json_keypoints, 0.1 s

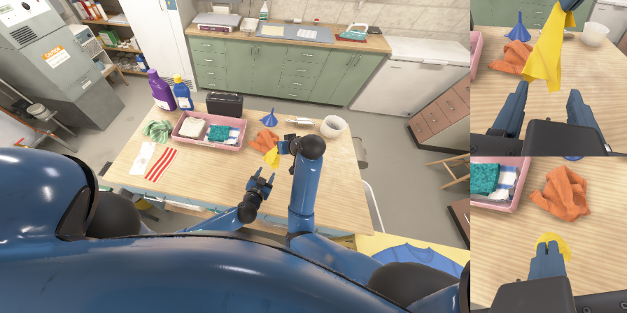R 528 -94 298, 56 23 -80, 38 -93 -1, 2. L 428 -57 213, 91 -27 -33, -28 -96 0, 50. Base. Camera 97 14 850, 52 11 -85, 21 -98 0
{"right": {"points": [461.2, -121.9, 393.6, 523.8, -83.8, 298.0, 532.1, -104.0, 297.9]}, "left": {"points": [318.9, -24.7, 251.8, 417.7, -90.6, 212.6, 437.6, -23.2, 212.6]}, "base": [0.0, 0.0, 0.000]}

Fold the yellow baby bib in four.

{"right": {"points": [460.9, -121.6, 393.7, 523.9, -84.4, 298.0, 531.5, -102.9, 297.9]}, "left": {"points": [318.3, -38.7, 251.1, 421.1, -99.5, 214.1, 437.5, -31.1, 214.1]}, "base": [0.0, 0.1, 0.000]}
